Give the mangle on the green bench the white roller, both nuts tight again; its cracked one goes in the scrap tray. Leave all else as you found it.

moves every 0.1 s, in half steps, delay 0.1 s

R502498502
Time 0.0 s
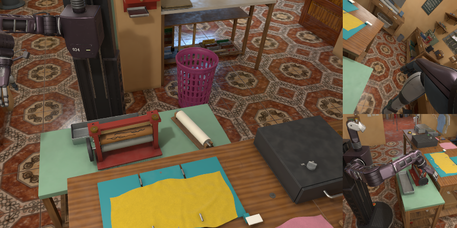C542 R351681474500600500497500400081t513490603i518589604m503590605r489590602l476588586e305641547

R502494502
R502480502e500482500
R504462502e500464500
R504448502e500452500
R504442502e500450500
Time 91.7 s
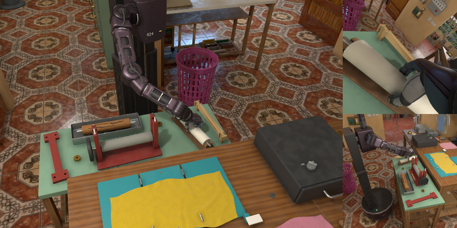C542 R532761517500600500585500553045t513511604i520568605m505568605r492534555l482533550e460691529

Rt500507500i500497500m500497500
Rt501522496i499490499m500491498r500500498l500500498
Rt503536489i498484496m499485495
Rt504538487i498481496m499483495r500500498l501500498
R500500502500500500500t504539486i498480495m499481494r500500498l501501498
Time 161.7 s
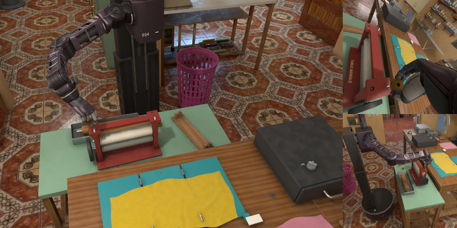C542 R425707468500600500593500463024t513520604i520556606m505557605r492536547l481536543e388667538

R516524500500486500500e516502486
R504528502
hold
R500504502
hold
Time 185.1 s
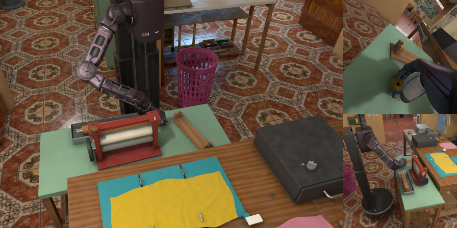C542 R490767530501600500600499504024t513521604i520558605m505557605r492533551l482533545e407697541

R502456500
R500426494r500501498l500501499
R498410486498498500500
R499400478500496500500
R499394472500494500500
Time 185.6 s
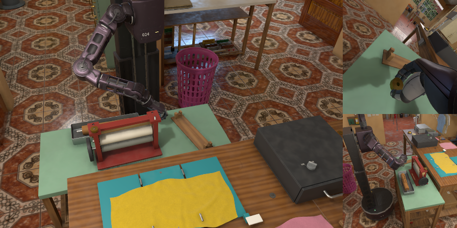C542 R490750527501600500600499505024t513521604i520558605m505557605r492534548l482534544e404689537

R499392470r500501499l500501499
R501390472500494500500
R499390470500494502500
R499390464500494502500
R497398454500492500500r499501499
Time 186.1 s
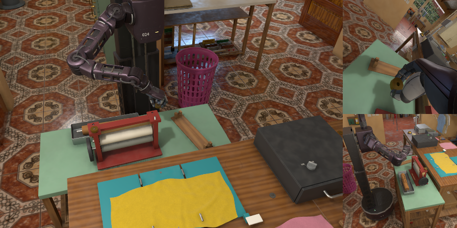C542 R489723519500600499600500510024t513521604i520558605m505557605r492535547l482535543e402677532

R498408440500490500500
R496428422500488500500
R495454406500484500500
R493476396500480500500e553482474
R493490396500480500500e561470470
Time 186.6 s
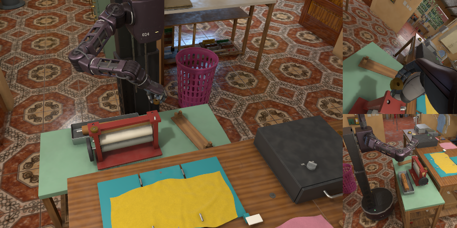C542 R488707499501600500598499522024t513521604i520558605m505557605r491536547l482535543e410671527

R494504420500486500500e551468475
R497524460498494502500e528482487
R498530490
hold
hold
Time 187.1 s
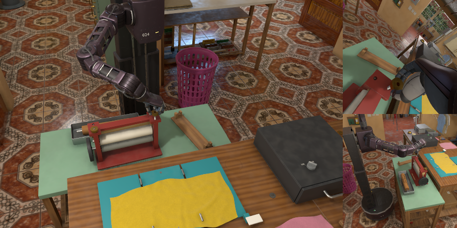C542 R487711488500600500596500528024t513521604i520558605m505557605r491536547l482535543e417667524

hold
hold
hold
R502498504
hold
R502498504
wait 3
R500504504500498500500
R502510504
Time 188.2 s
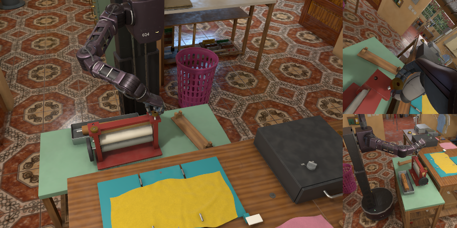C542 R487711488500600500596500528024t513521604i520558605m505557605r491536547l482535543e417668524

R502512504
R502508502
R502508502
R502506504
R500506504
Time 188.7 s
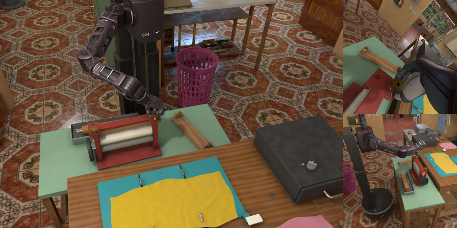C542 R487714488500600500596500529024t513521604i520558605m505557605r491536547l482535543e418669524

hold
hold
hold
R502502502
R500506502500508500500
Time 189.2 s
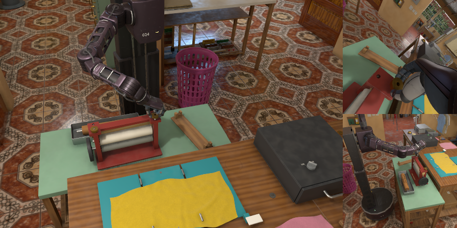C542 R487715488500600500596500529024t513521604i520558605m505557605r491536547l482535543e418669524

R500506502500546500500
R500502502500586500500
R500498502498606500500
R500500502498604500500t502520494
R502498502498578498500t501510498i499495499m500495499
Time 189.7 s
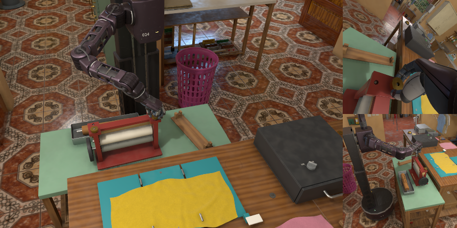C542 R487716488500600500597500474023t513522604i520558605m505557605r491536547l482535543e407668527

R502498502500540496500t501500500i500501500m500501500
R502498502500512498500t500498500i500503500m500502500
Rt501496500i500505500m500504500
R502498502t500490500i500510500m500510500r500500501l500499502
Ri500507500m500508500r500499503l501498503
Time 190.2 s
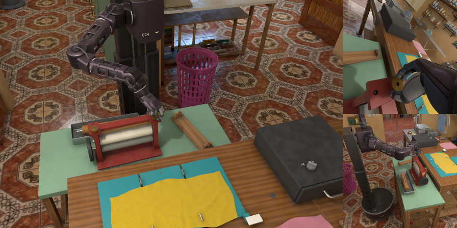C542 R487716488501600499586499450031t513518605i520562605m505560605r491536547l482535543e406668527

Rt500494500r500498506l500498505
Rl500499503
Rr500500502l500500502
Rt500501500r500500502l501500501
Rt500501500l501500501
Rl500500501
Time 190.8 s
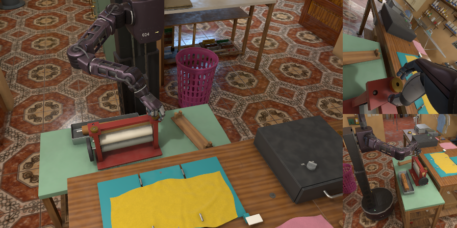C542 R487716488501600499586499450044t513511605i520567605m505567605r491534554l482533549e406668527

Rr500500502l500500501
Rl500500501
hold
R500500504l501500501
R492500510
R480500509
R464500495
R454500483
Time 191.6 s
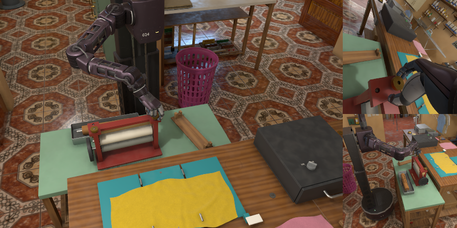C542 R485716489501600499587499450045t513511605i520569605m505568605r491534555l482533550e403667529

R448500494
R451500519i499492500
R471500547i499490500
R498500564i501490500
R530500563i501494500
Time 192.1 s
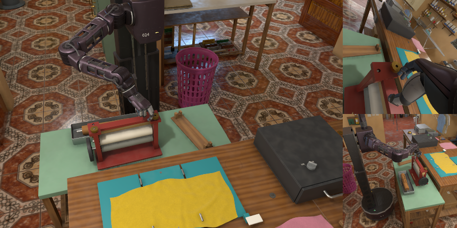C542 R475716491501600499586498449044t513511605i519567605m505568605r491534555l482533550e395666533

R549502543i501500500
R558504516i500503500
R552504486m501506501
R529504457m501507502
R502504440502500502500m500509502
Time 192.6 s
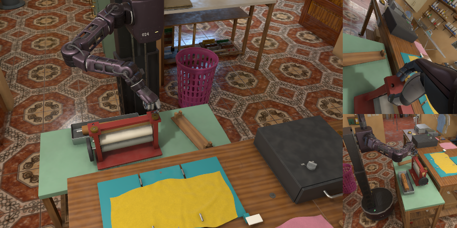C542 R485716497501600499587499450041t513511605i520567605m506563604r491534555l482533550e402668530

R472502439
R451502455
R444500486m499498500
R451500519i499493500m499497499
R473498549i500491500m500497499
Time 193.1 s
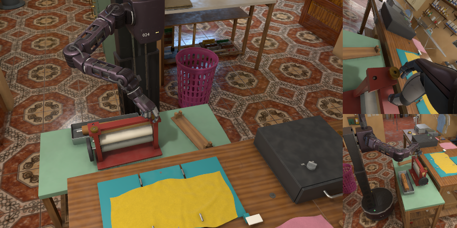C542 R478716487501600500586499450049t513511605i519574605m506571606r491534555l482533550e398667531

R500498564i501491500
R530500561i501495500m500499500
R549502541i501500500e518502489
R556504514i500502500m501502501
R550504485m501506502
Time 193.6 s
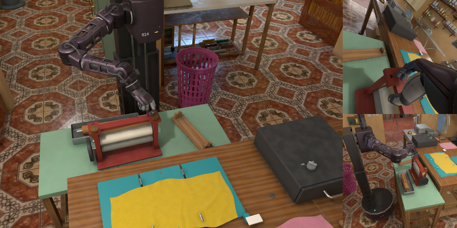C542 R480716498501600499586499449040t513511605i520565605m505563604r491534555l482533550e398667531

R529504457i500502500m501507502
R504504440m500508502
R472502437m499507501
R451502453
R444500486m499498499
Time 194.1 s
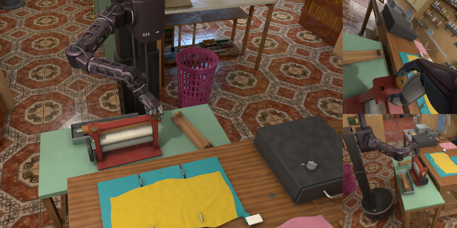C542 R483717488501600500587500450048t513511605i521572605m506571606r491534555l482533550e402668529

R451500519i498493500m499497499
R473498549i499491500
R498498564i501491501m500498500
R528498561i501494500
R549500541i501499500
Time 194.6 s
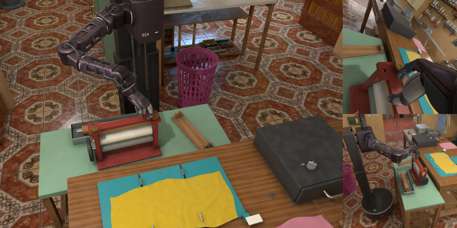C542 R475716495501600499586499449043t513511605i519565605m504567605r491534555l482533550e395667533

R556504514i500502500
R550506485i501504500m501506501
R529504457m501507501
R510502442m500508501
R504496448m499507501
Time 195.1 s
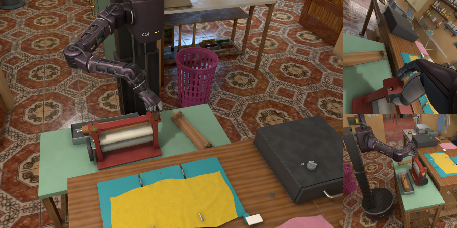C542 R486717494501600500587500450044t513511605i520568605m508568605r491534555l482533550e404669529

R509494468e520492489
R512492490m499498500
Rm499497500
hold
hold
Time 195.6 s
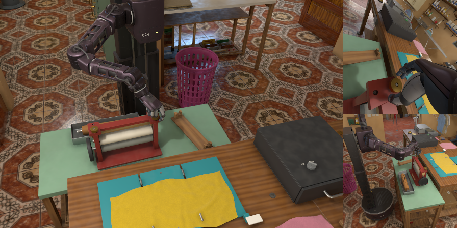C542 R487716488500600500586500450045t513511605i520568605m505569606r491534555l482533550e406668527

hold
hold
R492504508
R482508511
R466506497
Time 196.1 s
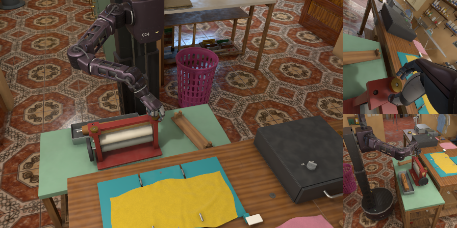C542 R486716489500600500587500450044t513511605i520568605m505568606r491534555l482533550e405668528

R454502483
R448500490
R450500515i498492500
R469500545i498489500
R494500564i500488500
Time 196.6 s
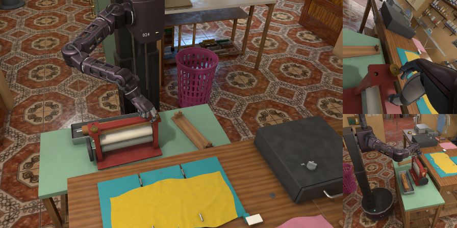C542 R476717488500600500586499449047t513511605i519573605m505568606r491534555l482533550e396667532

R528500563i501492500
R549500545i501499500
R558502518i501503500
R554504488m502507501
R539504455m501508501
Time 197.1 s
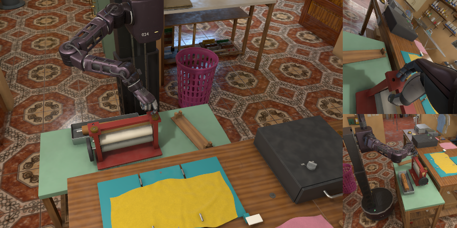C542 R483717498501600499586499450040t513511605i520565605m505561604r491534555l482533550e400669530

R522504435m501509501
R508500446i500501500m499508501
R505498474500496500500m499502500
R504496496498466500500m499498500
R504498504498434500500
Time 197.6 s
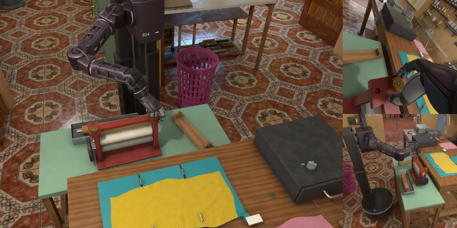C542 R487717488500600500588500452046t513511605i520567605m506571605r491534555l482533550e407669528

R502498502500416500500m500497500
R502498500500410500500m500498500
R502498500500408498500
R502498504500414498500e563496480
R502498504500444498500
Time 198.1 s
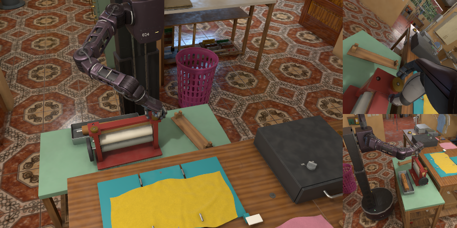C542 R487717488501600501597499522044t513511605i520567605m506568605r491534555l482533550e418671524

R502496502498476500500
hold
Rt500505500i500495500m500495500
hold
Rt500505500m500495500
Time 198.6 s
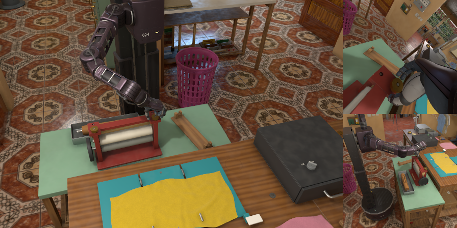C542 R487717488501600500592499539040t513513605i520565605m506565605r491534555l482533550e420670523

R502500504t500504500i500496500m500495500
Rt500504500i500496500m500495500
Rt500504500i500496500m500495500
Rt500505500i500496500m500495500
Rt500505500i500496501m500499500
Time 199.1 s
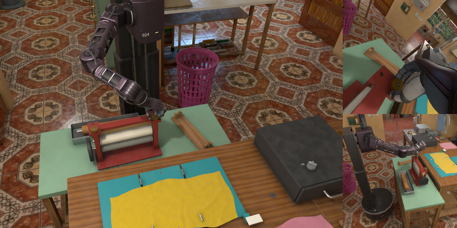C542 R487717488501600500592499539028t513519605i520559605m506559606r491534555l482533550e420670523

Rt500500499i500496500
Rt501512497i499496499m499493498r500500499l500500499
Rt502524492i498490497m499487495r500500497l500500498
Rt502525492i498490497m499486495
R500498502500508500500t502523493m500488495l501500498
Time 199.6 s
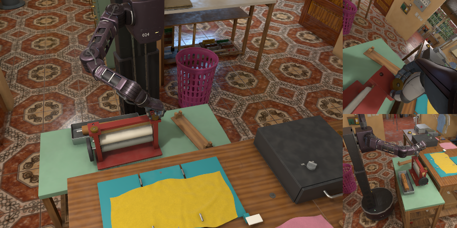C542 R487717488501600500592499539024t513521604i520557605m505557606r491534554l482533549e420670523

R500500500500546502500i499490497m500487495r500500498l501500498
R500500500500588502500r500500498
R500500502498608500500t501524492i499489497r500500498l500500498e427480520
R500500502498604500500t502527490i498488496m499485494r500500498l500500498
R500500502500600498500t503530488i498486495m499483493r500500498e470504513
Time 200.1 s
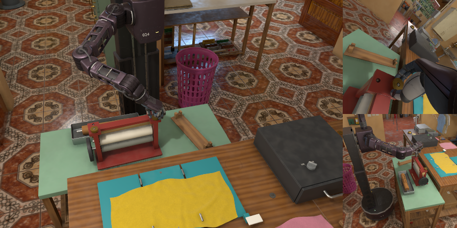C542 R487717489500600500599500484023t513522604i520557605m505558606r492534551l482533546e408667526

R500500502500604500500t504531487i498485495m499482492r500501498l500501498e488530512
R500498500498590498500r500501498
R500498498498556498500i497486495
hold
hold
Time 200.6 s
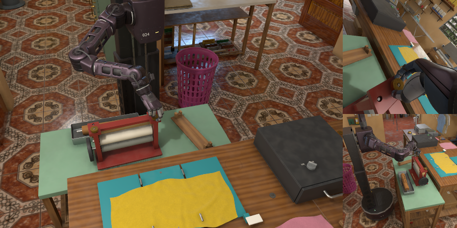C542 R488717489501600499568499427023t509522604i521555605m505558606r492534548l482534544e407672528

Rt508531487r500501499l500501499
R496498498500504500500
R496498500500538502500
R498500500500578502500t509531487r500501499
R498498500500574500500e534508489
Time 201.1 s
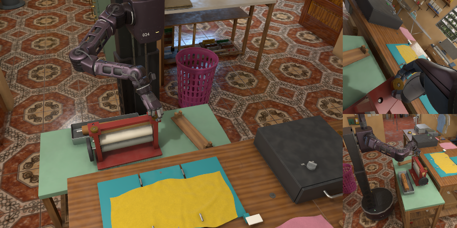C542 R488717489500600500556500417023t509522604i521556605m505559606r492535547l482535543e410673527

R496498500500542500500
Rt512531487i497485495
R500498502
hold
Rt508520494i498490497m500490496
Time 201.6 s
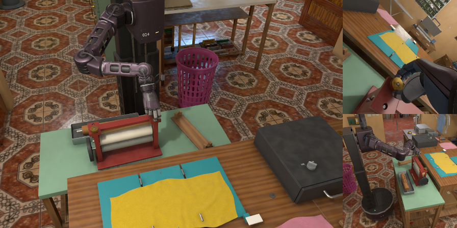C542 R487717488500600500533500405022t508522604i521556605m505556605r492536547l482535543e412673526

Rt501503500i499498500m500498500
Rt500498500i500502500m500502500
Rt500497500i500504500m500504500
Rt501492500i500508500m500508500r500499501l500500501
Rt503491500i499509500m500508500
Rt503494500i499504500m500505500r500500504l500499503
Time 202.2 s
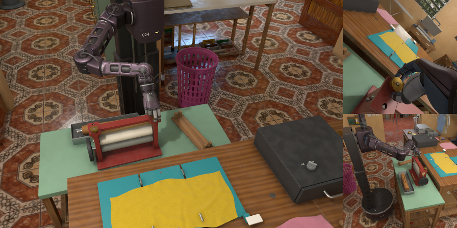C542 R487717488500600500532500405037t509515604i521564605m505564605r492535547l482535543e413673526

Rt503498500r500499504l501498505
R502498502500482500500r500499506
R502500502500440500500t501501500l500500503
R500500502500404500500t501501500r500499504l500500501
R498500502500392500500l500500501e466470507
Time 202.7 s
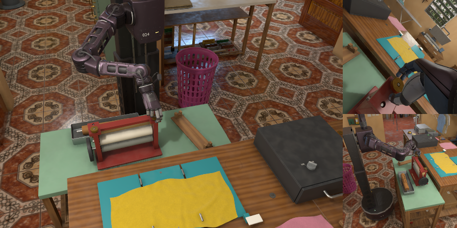C542 R487717489500600500563501422040t512513604i520565605m505566605r492534554l482533548e408672527

R500496502500394498500l500500501
R500496500500398498500l500500501
R502498500500400498500l500500501
R502498500498394498500
R502498502500386498500e573502476
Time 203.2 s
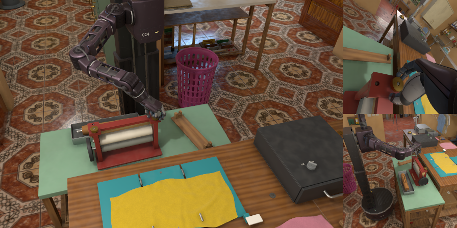C542 R487717488500600500600500499040t512513604i520565605m505566605r492533556l482533550e411669526

R504498504500410498500
R504496504498452498500
R502498506498486500500
Rt500501500i500499500m500499500
Rt500505500i500495500m500495500
